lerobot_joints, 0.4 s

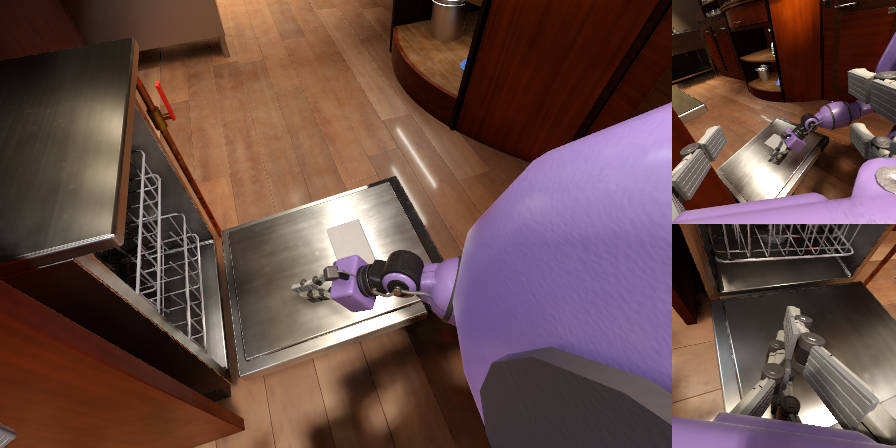R joints 66 22 -39 87 -143 38 -18, 629 192 282, 36 72 -60, 90 -45 0, 0. L joints -27 29 78 131 -19 71 -74, 318 366 754, 67 -72 -14, -72 -69 6, 128. Torso joints 24. Camera 272 197 1011, 58 -14 -80, -29 -96 -4
{"right_j1.pos": 65.5, "right_j2.pos": 22.2, "right_j3.pos": -39.5, "right_j4.pos": 87.3, "right_j5.pos": -142.7, "right_j6.pos": 37.9, "right_j7.pos": -17.9, "right_grip.pos": 0, "left_j1.pos": -26.9, "left_j2.pos": 28.8, "left_j3.pos": 77.8, "left_j4.pos": 131.1, "left_j5.pos": -18.7, "left_j6.pos": 71.2, "left_j7.pos": -74.2, "left_grip.pos": 100, "t1.pos": 24.2}

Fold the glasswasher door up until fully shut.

{"right_j1.pos": 58.2, "right_j2.pos": 34.5, "right_j3.pos": -36.9, "right_j4.pos": 95.3, "right_j5.pos": -133.5, "right_j6.pos": 33.1, "right_j7.pos": -22.3, "right_grip.pos": 0, "left_j1.pos": -27.0, "left_j2.pos": 28.8, "left_j3.pos": 77.8, "left_j4.pos": 131.1, "left_j5.pos": -18.7, "left_j6.pos": 71.2, "left_j7.pos": -74.2, "left_grip.pos": 100, "t1.pos": 24.2}
